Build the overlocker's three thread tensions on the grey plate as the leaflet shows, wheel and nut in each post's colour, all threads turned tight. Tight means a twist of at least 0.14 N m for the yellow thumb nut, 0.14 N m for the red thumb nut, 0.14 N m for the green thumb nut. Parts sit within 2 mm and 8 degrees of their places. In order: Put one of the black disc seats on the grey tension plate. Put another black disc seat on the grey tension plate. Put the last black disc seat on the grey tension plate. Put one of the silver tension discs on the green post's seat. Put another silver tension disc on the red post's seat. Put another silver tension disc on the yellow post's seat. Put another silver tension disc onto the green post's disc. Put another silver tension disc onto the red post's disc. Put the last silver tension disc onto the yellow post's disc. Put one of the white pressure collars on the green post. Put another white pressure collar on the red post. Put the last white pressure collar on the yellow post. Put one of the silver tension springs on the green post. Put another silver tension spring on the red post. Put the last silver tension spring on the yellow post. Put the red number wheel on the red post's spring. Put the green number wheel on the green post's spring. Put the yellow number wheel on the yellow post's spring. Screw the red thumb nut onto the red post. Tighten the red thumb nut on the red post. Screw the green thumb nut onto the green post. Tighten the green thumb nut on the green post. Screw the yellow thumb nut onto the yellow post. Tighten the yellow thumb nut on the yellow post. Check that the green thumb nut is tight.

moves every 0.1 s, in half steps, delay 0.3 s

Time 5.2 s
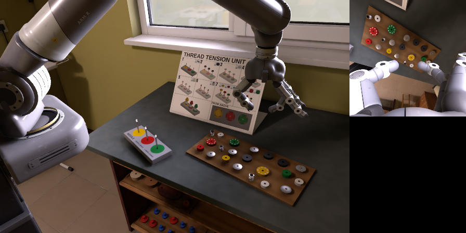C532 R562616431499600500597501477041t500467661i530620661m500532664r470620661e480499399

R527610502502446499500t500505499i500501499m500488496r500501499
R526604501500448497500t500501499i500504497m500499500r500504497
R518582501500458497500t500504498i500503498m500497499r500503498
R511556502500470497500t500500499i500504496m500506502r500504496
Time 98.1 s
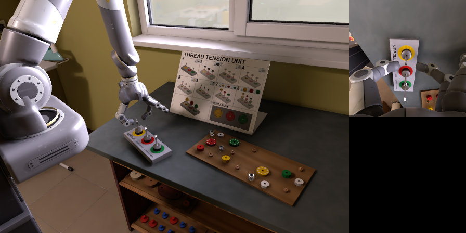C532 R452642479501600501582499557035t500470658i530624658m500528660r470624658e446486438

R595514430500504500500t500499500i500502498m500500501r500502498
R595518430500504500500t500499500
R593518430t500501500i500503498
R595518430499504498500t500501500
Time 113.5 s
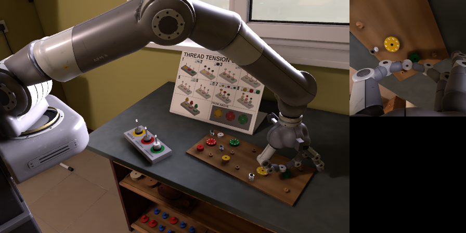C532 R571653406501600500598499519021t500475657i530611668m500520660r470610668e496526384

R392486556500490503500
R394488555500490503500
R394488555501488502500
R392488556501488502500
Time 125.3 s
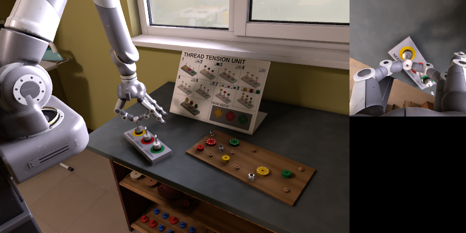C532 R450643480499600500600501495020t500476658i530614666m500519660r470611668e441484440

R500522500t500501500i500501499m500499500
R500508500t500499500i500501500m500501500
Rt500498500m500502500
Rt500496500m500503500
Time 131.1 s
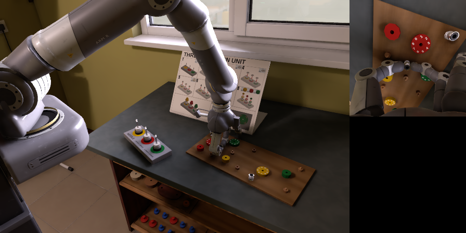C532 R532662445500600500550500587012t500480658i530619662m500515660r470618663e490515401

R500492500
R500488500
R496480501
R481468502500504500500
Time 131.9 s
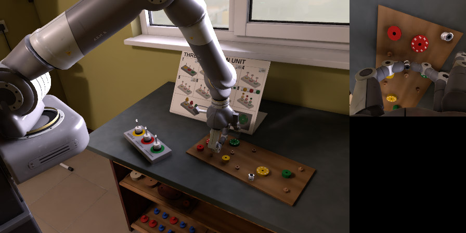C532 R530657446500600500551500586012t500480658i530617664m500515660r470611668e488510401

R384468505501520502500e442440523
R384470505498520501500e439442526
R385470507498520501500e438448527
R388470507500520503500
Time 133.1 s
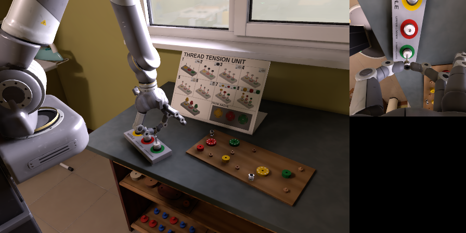C532 R472639449500600500579500561012t500480658i530617664m500515660r470611668e455479413

R500504500t500501500i500499500m500496498
R503508500
R501508502i500498501
R500508500i500495503
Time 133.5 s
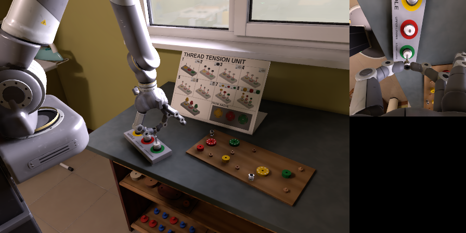C532 R471639449500600500579500561012t500480658i530617664m500515660r470611668e455479413

R500510500
R500514500
R500524500
R499534498
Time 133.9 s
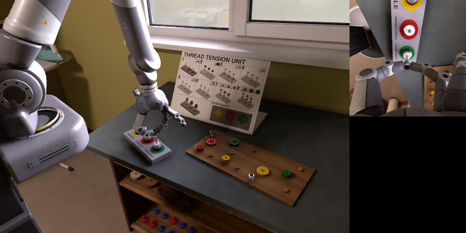C532 R472641450500600500579500561012t500480658i530614665m500515660r470611668e456480415

R500536500
R500532500m500498499
R499518498t500501500m500499500
R499506498t500499500m500501500
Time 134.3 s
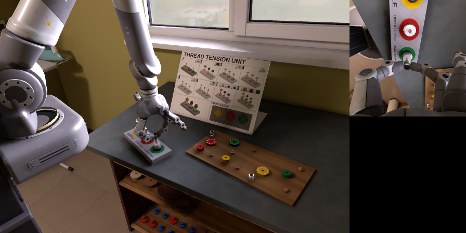C532 R472646449500600500579500561012t500480658i530611667m500515660r470611668e458484419

Rt500498500m500502500
R500500500t500496500m500503500
Rt500495500m500504500
Rt500497500i500503498m500505500r500503498
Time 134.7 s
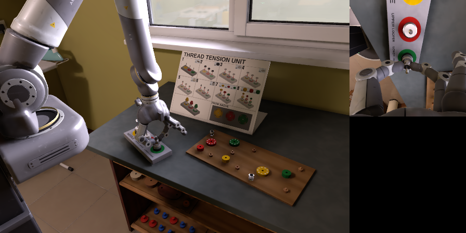C532 R471651449500600500579500561013t500480658i530611667m500516660r470611668e460487423

Rt500499500i500508494r500508494
Ri500510493r500510492
R500496500t500501500i500509494r500510493
R500488500t500499500i500507495m500502500r500507495
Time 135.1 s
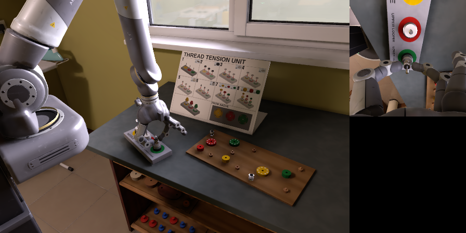C532 R471651449500600500579500561021t500475658i530611667m500520660r470611667e460487423

R503468498
R512452493i500502498r500502498
R542454476500496500500
R573466460500490500500
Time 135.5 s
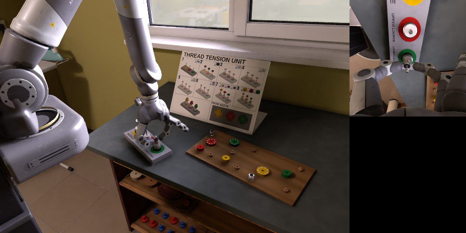C532 R472649449500600500579500561023t500476658i530623659m500522660r470623659e459486422

R591490451500484503500i500503497
R599512448500480503500
R600522447500478500500
R601522444500476497500e553538440
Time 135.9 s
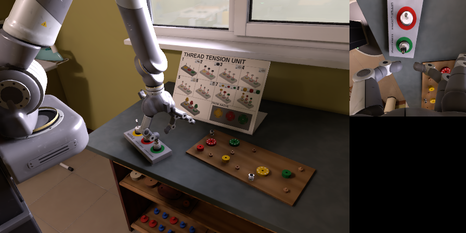C532 R480640444501600500577499564025t500475658i530622659m500523660r470624657e459481409

R599522445499476498500e550542440
R599522445500478500500e545544446
R599522448500478500500e541544449
R600520447500478497500e540548450
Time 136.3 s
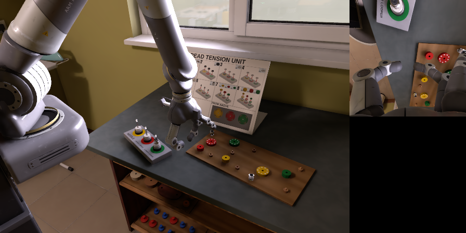C532 R502644433500600500565500576026t500475658i530622659m500523660r470624657e471488395

R599522445500478497500
R599522445499478498500
R596522448499478498500
R589520453500478497500
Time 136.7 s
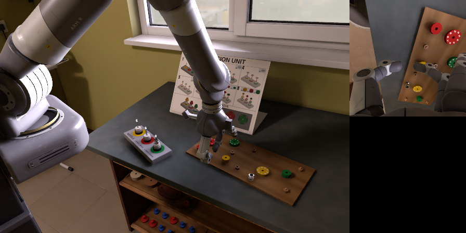C532 R524648420499600500551500586026t500475658i530622659m500523660r470624657e481499383

R568522464500482497500
R544522475499488498500
R520514490499492498500
R506504498
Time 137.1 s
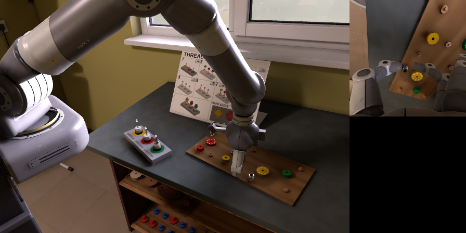C532 R545653409499600500536500593026t500475658i530622659m500523660r470624657e488511374

hold
hold
hold
hold
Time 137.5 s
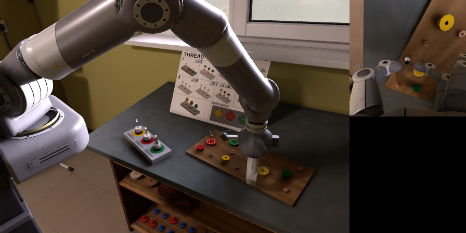C532 R551657405500600500530500595026t500475658i530622659m500523660r470624657e491516372

R500506500
R500514500
R500520500
R500520500
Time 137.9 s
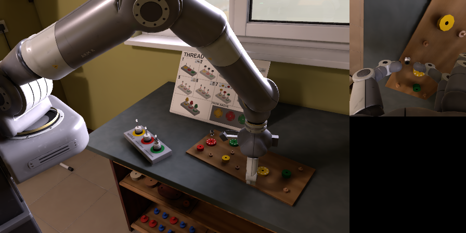C532 R551657405500600500530500595026t500475658i530622659m500523660r470625657e490516372

R498514501
R500508500
R500504500
hold
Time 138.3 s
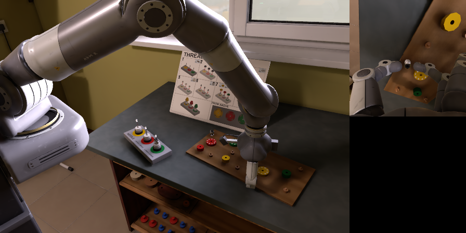C532 R550661405500600500530500595026t500475658i530622659m500523660r470624657e492519373

hold
Rt500504500i500502498m500495500
Rt500505500
Rt500505500m500495500
Rt500504500i500503497m500494500
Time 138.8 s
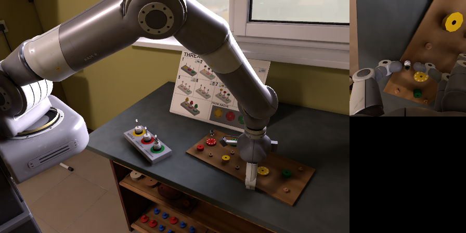C532 R550662405500600500530500595026t500475658i530622659m500523660r470624657e492519373

Rt500503500m500495500
Rt500503500m500494500
Rt500500499i500503497m500498498r500499501
Rt500500498i500500499m500498497r500495504
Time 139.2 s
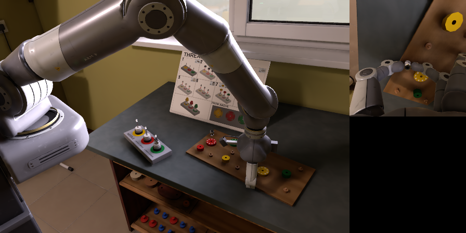C532 R550662405500600500530500595014t500480658i530621660m500517661r470624657e492519373

Ri500499501r500494505
Rt500503499i500499501m500496499r500493505
Ri500499500r500495504
Rr500495504
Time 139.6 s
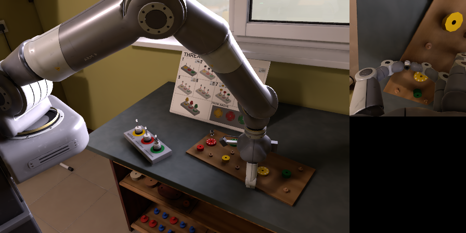C532 R550662405500600500530500595013t500479658i530619662m500516660r470622659e492519373

hold
Ri500494504r500495504
R500496500
R500492500
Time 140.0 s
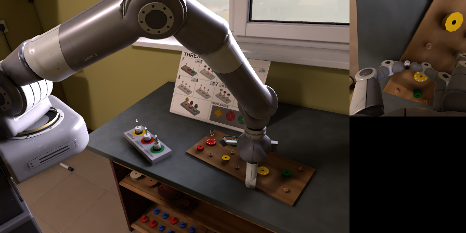C532 R550662405500600500530500595012t500480658i530616664m500515660r470616664e492519373

R500488500
R497482502500502500500
R480468513500504500500
R458460527501508502500e478456504
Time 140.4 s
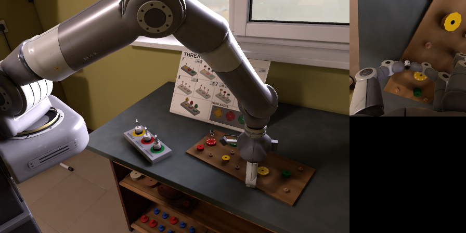C532 R551660405500600500530500595012t500480658i530611667m500515661r470612667e492519373

R431464547500514500500e474448519
R407476560500518500500e470444540
R396480568498520501500e469444551
R395480567498520501500e467448555
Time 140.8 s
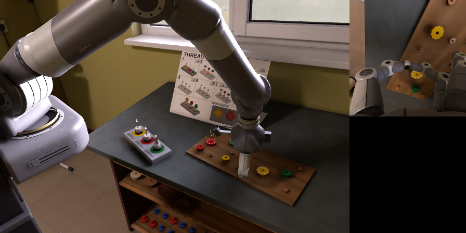C532 R544653409500600500535499594012t500480658i530611667m500515661r470611667e489512373

R395480567501520502500e465450559
R395482567501520502500e463454561
R395482567500520503500
R393482568500520503500
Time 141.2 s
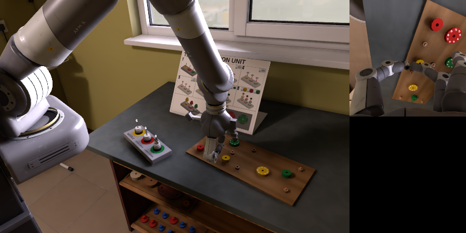C532 R522649424501600500548500588012t500480658i530611667m500515661r470611667e482500384

R395480570501520502500
R396480568500518500500
R395482567500518500500
R395482567501520502500
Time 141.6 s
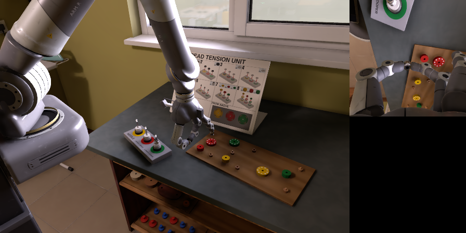C532 R499645440500600500561500579012t500480658i530611667m500515661r470611667e473490399

R397482566500520503500e452480549
R403482564500520503500e454484545
R423492551501516502500e462490539
R447500535501510502500e474498529
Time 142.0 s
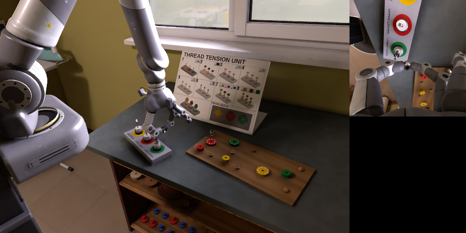C532 R476640455501600500572499569012t500480658i530611667m500515661r470611667e460483414

R473502518e491502514
R494500505500502500500e501500502
Re503500498
hold
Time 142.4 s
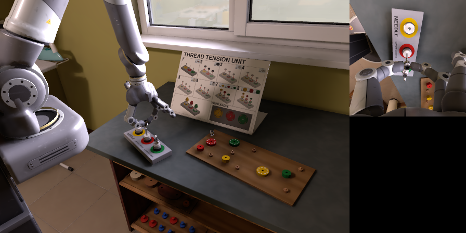C532 R461639465500600500579500561012t500480658i530611667m500515661r470611667e451481423

hold
R500504500
R502506499
R502508499
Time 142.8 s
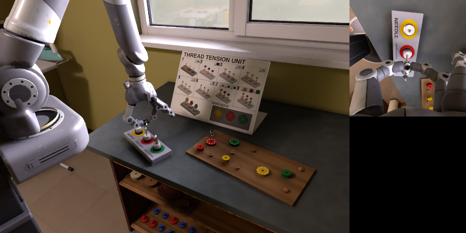C532 R461639465500600500580500561012t500480658i530611667m500515661r470611667e451481423

R500510500
R497510500
R499514498
R500524497
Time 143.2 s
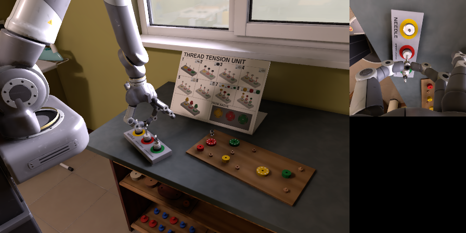C532 R461640465500600500579500561012t500480658i530611667m500515661r470611667e452481424

R500534500
R500536500
R500530500t500501499r500499500
R500518500t500501500m500499500
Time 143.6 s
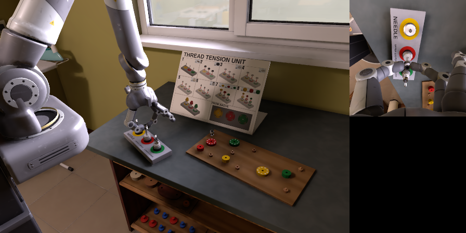C532 R461645464500600500580500561012t500480658i530611667m500515661r470611667e453484427

R500508500t500499500m500501500r500501500
Rt500498500m500502500r500501500
Rt500496500m500503500
Rt500495500m500504500
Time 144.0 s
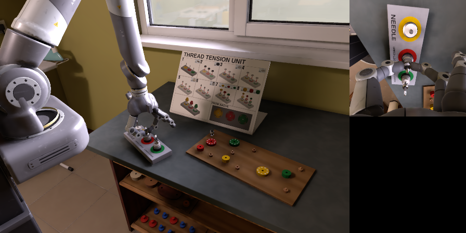C532 R461651464500600500580500561012t500480658i530611667m500516661r470610668e454488433

Rt500497500i500503498m500505500r500503498
Rt500499500i500508494m500503499r500508494
Ri500511492r500510492
R500494500i500510493r500509493
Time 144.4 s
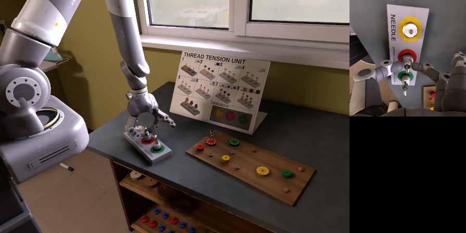C532 R461651465500600500580500561020t500476658i530611667m500519661r470611668e454488433

R500486500t500498500i500506495m500502500r500506495
R500464500i500503497r500504497
R506446501500496500500i500502498m500502500
R535440503500482500500i500503497r500502498
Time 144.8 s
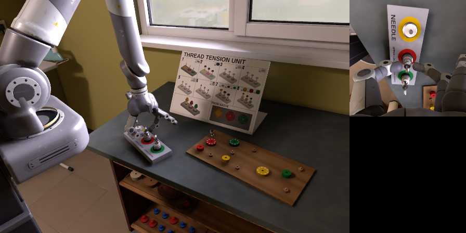C532 R461650465500600500580500561023t500476658i530623659m500521660r470622659e454488433

R568452507500462503500
R596486510500442503500i500505496
R610522512500426500500
R611538514500420500500e593566470
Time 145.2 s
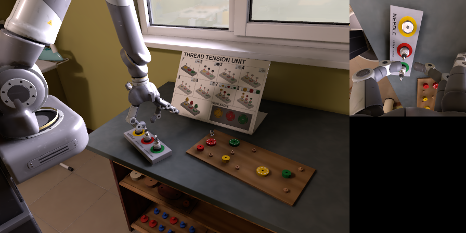C532 R466638465501600500573499568026t500474658i530621661m500523660r470624657e453482423

R610536512500420500500i500501499e589572465
R610534510502422499500e576570471
R607534512502424499500e563570477
R600532512500426497500e554570482
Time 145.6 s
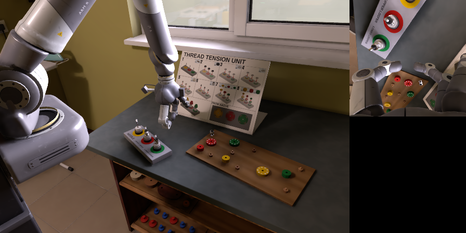C532 R489643468499600500526500597027t500474658i530625657m500524660r470625657e469491414

R597532512500426497500
R593530510502430499500
R574532509502440499500
R550530507500454497500
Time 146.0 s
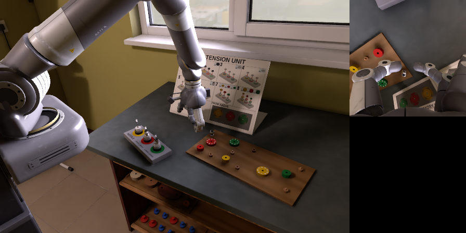C532 R512650470499600500469500595027t500474658i530625657m500524660r470625657e485507408

R524518502500474497500
R506504501
hold
hold
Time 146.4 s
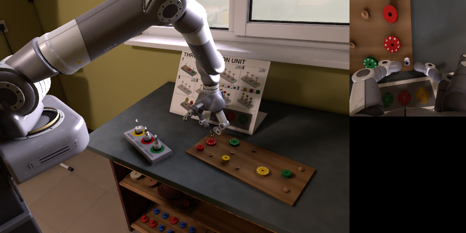C532 R526656471499600500434500575027t500474658i530625657m500524660r470625657e492521406

R500508500
R500514500
R498518501
R500518503
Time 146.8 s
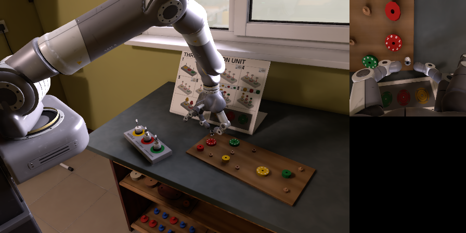C532 R526657471500600500433500574027t500474658i530625657m500524660r470625657e492521406

R500516500
R500510500
hold
hold
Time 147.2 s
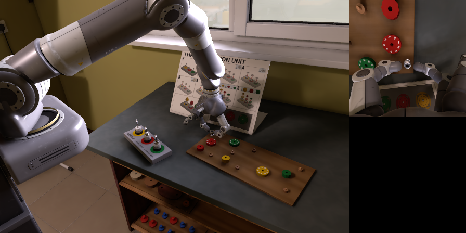C532 R526661472500600500433500574027t500474658i530625657m500524660r470625657e493523407

Rt500504500m500496500
Rt500505500m500495500
Rt500505500m500495500
Rt500504500m500495500
Rt500503500m500495500
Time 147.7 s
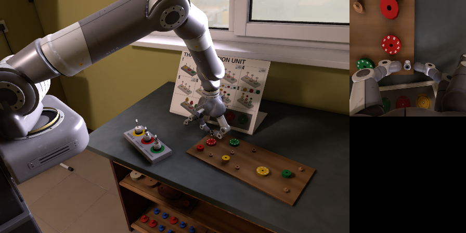C532 R526661472500600500433500574026t500474658i530625657m500523660r470625657e493524408

Rt500503500m500495500
Rt500499499m500499499
Rt500500499i500497503m500498498r500496504
Ri500494505r500493506
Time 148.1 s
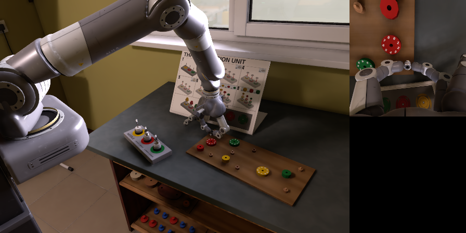C532 R526661472500600500433500574015t500479658i530625657m500517660r470625657e493524408

Rt500502499i500494505m500497499r500493506
Ri500495504r500495504
Ri500495504r500495503
Ri500494504r500496503
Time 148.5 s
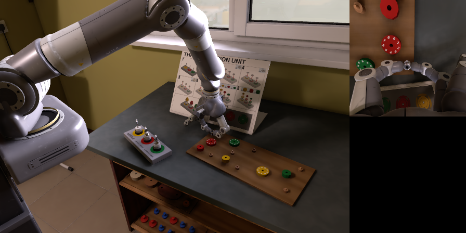C532 R526661472500600500433500574014t500479658i530622659m500516660r470622660e493524408

Rr500495503
R500498500i500496502r500496503
R500494500i500497502m500497499
R500486500
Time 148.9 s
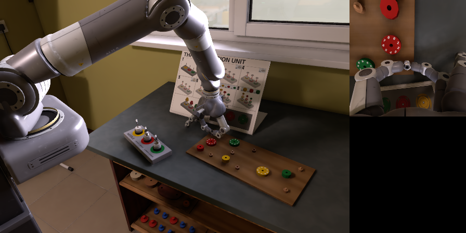C532 R526661472500600500433500574013t500479658i530615665m500516660r470615665e493524408

R497480500500502500500
R478468501500510500500
R455458504500522500500
R422460509500538500500
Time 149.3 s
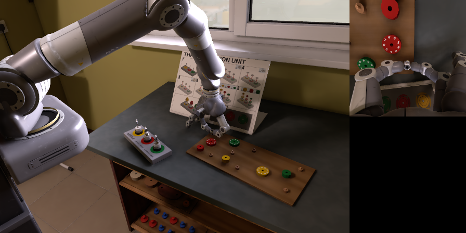C532 R526660472500600500433500574013t500479658i530611667m500515660r470611667e493523407

R394468512498548501500e463440521
R381474512498552501500e456440525
R378474512500554500500e451440532
R378474512500554500500e447442535
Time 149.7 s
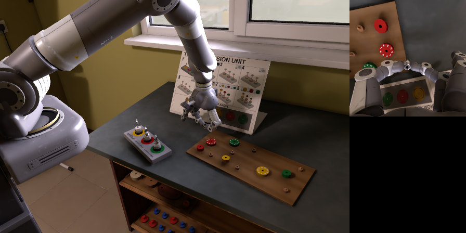C532 R517652473500600501446500584013t500479658i530610668m500515660r470611668e488513408

R378474512500552503500e441446537
R380476510500552503500e436450538
R381474512500554503500e435454537
R381474512500554503500e432458536
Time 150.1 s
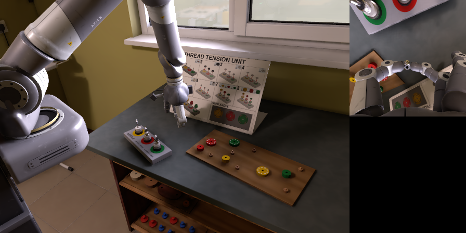C532 R490646476501600500484500599013t500479658i530610668m500515660r470611668e477500415

R388478512500552500500e434464535
R412486509500542500500e449476529
R439494506500530503500e466488521
R471500502500516503500e486496511
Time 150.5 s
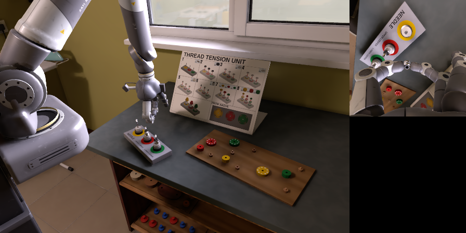C532 R464641478500600500524500597013t500479658i530610668m500515660r470611668e462489424

hold
R500500500
hold
hold
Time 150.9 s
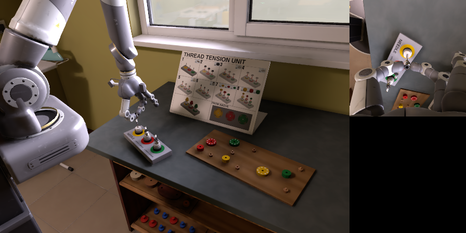C532 R450639480501600500546500589013t500479658i530610668m500515660r470611668e453485429

R501504502
R501508502
R500508500
R500508500
